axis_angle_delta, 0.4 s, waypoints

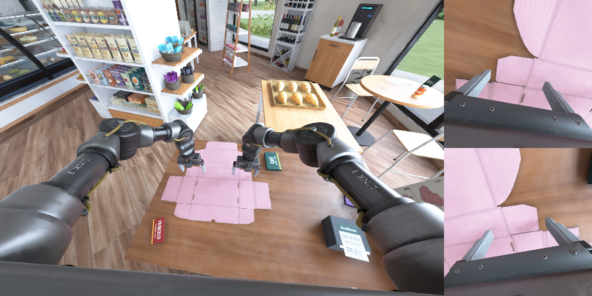R 594 -94 33, -1 5 -100, -2 -100 -5, 110. L 600 196 33, -1 -5 -100, -3 -100 5, 110. Base. Camera 130 5 733, 68 4 -73, 6 -100 0

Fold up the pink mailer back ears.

right position: 0.1 0.3 -2.1; rotation: 0.13 -0.99 0.05 0.4
left position: 0.1 -0.2 -2.1; rotation: 0.11 -0.98 0.16 0.4
base: 0.0 0.0 0.0
